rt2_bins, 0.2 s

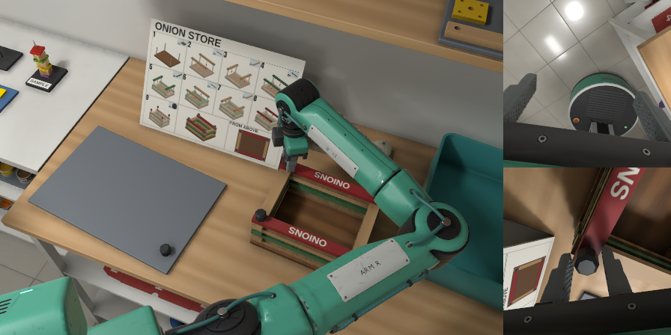R 471 -560 129, 0 0 -100, -97 25 0, 33. L 646 251 211, 0 0 -100, 0 -100 0, 110. Base. Camera -114 -180 1060, 52 -25 -81, -40 -91 2

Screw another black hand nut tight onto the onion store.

0 128 128 129 128 128 212 179 128 128 128 128 128 128 0 128 128 128
